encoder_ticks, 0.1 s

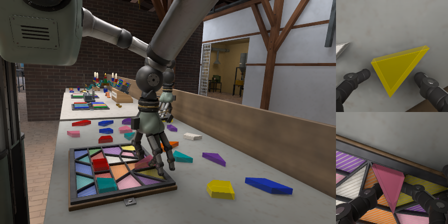R joints 93 33 -125 132 -62 -20 -118, 323 -163 38, -1 -1 -100, 52 -86 0, 20, tips 0 -20 145, 23 78 145, 0 18 146, -23 78 145. L joints 86 50 -112 68 -65 9 -22, 569 442 28, -2 -4 -100, 66 75 -4, 64, tips 0 42 145, 23 -103 129, 0 -39 147, -23 -103 129. Torso joints 848. Base. Camera 190 -743 298, 31 93 -19, 95 -30 5
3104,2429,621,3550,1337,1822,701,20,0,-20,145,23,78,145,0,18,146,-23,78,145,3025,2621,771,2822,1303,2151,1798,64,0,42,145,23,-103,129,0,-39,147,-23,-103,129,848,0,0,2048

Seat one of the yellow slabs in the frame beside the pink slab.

3087,2433,628,3544,1332,1812,695,6,0,-19,144,23,78,145,0,16,146,-23,78,145,3010,2614,769,2809,1318,2152,1795,53,0,35,145,23,-103,129,0,-32,147,-23,-102,129,850,0,0,2048
